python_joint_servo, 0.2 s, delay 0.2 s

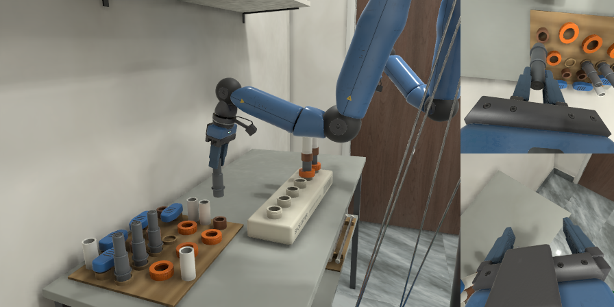R joints 24 -3 131 0 -83 0, 489 -398 348, 65 -29 -71, -40 -91 0, 94. L joints 23 10 101 1 -97 -6, 510 390 220, 23 7 -97, -29 96 0, 26. Torso joints 802. Base. Camera -314 1080 542, 71 -65 -27, -68 -73 -5
right.servo_j([0.420, -0.059, 2.285, 0.002, -1.442, -0.004])
right.gripper.move(0.094)
left.servo_j([0.398, 0.177, 1.767, 0.026, -1.699, -0.099])
left.gripper.move(0.026)
torso.move(0.802)
base.move(0.000, 0.000, 0.000)

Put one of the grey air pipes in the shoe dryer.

left.servo_j([0.157, 0.062, 1.924, -0.059, -1.748, 0.233])
left.gripper.move(0.017)
